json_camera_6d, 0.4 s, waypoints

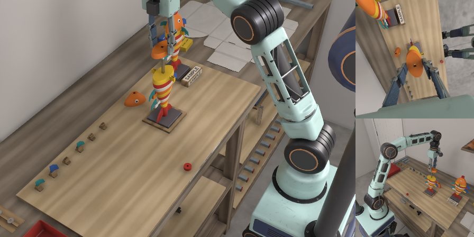R -48 -227 1362, 0 72 70, 85 37 -38, 49. Base. Camera 1121, 0 -71 -70
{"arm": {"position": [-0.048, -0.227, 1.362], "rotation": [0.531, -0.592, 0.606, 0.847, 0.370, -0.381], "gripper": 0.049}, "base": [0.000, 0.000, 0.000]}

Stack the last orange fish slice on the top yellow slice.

{"arm": {"position": [-0.048, -0.205, 1.383], "rotation": [0.531, -0.603, 0.595, 0.847, 0.370, -0.381], "gripper": 0.045}, "base": [0.000, 0.000, 0.000]}
